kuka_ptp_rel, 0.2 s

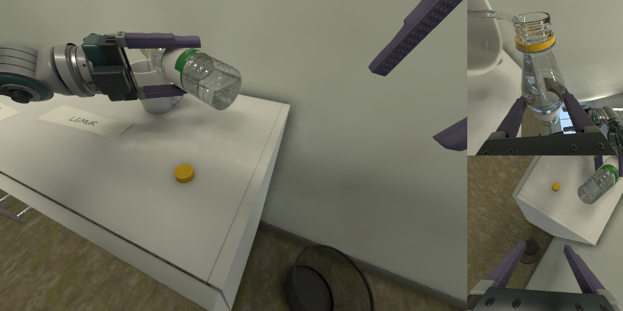R joints 81 32 -73 100 -89 88 -49, 348 -52 168, 1 28 -96, 90 41 13, 80. L joints 70 61 -122 74 -132 -57 112, 427 207 121, 62 -78 -6, -3 -10 99, 62. Torso joints 546. Camera 173 31 231, 63 26 -73, 39 -92 0

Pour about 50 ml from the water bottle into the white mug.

L: PTP_REL {A1 1.99, A2 1.55, A3 -0.33, A4 2.71, A5 -2.13, A6 5.34, A7 -4.65}
L: GRIP(54.1)
